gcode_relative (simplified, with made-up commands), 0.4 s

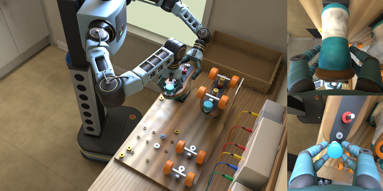R 396 -249 241, 1 0 -100, 100 3 1, 30, tips 19 -23 131, 19 23 131, -19 23 131, -19 -23 131. L 466 -52 155, -28 -77 -57, 94 -34 0, 66, tips 19 41 131, 19 -41 131, -19 -42 131, -19 42 131. Base. Camera 418 -1084 1118, -11 65 -75, 98 19 2

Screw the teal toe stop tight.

T1 G91 G1 X-0.2 Y0.3 Z0.3 A0.1 B0.0 C26.3 S30.1
T2 G91 G1 X0.0 Y0.0 Z0.0 A0.0 B0.0 C0.0 S51.7
